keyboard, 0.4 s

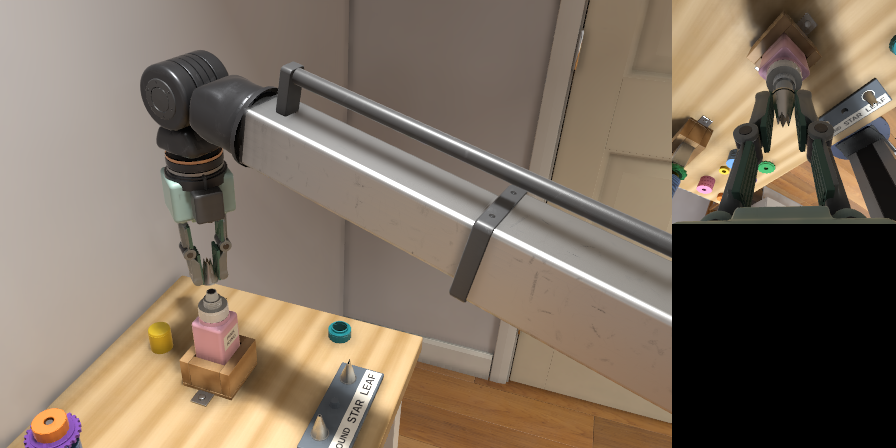R -154 450 634, 0 100 0, 90 0 44, 17. Base. Camera 1449, 0 52 85, 100 -1 0

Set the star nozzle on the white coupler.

> f12 s1 x2
